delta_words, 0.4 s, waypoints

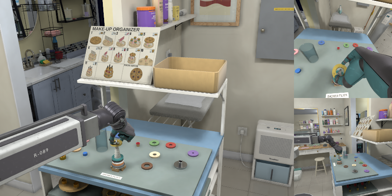R -148 622 1144, -40 89 23, 71 14 69, 19, tips 17 18 122, 15 70 123, 7 32 70, -8 29 64, -17 31 56. Base. Camera 775, -1 35 94, 100 4 0

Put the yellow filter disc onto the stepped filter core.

R down 16 tipaway 1 tipright 1 close 15t501511498i501492499m500500500r500500498l501500501
